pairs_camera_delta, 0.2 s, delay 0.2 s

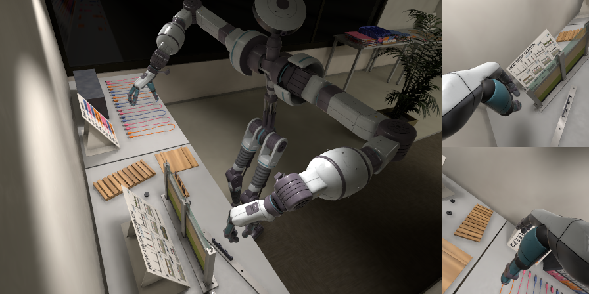R -440 -271 1552, -8 77 63, -84 29 -47, 119, tips 21 -14 152, 30 130 154, 6 130 154. L 65 287 887, -9 77 63, 99 -2 16, 12, tips 21 -42 154, 30 -74 155, 6 -74 154. Base. Camera 1150, 8 -77 -63

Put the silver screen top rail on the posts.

R: position x=+0 y=+0 z=+0 rotation rx=-0.1 ry=+0.0 rz=+0.0 thumb thumb_x=+0 thumb_y=+0 thumb_z=+0 index index_x=+0 index_y=+0 index_z=+0 middle middle_x=+0 middle_y=+0 middle_z=+0 | L: position x=+0 y=+0 z=+0 rotation rx=+0.0 ry=+0.1 rz=-0.1 grip=-1 | base forward=-1 left=+54 turn_left=+5.3
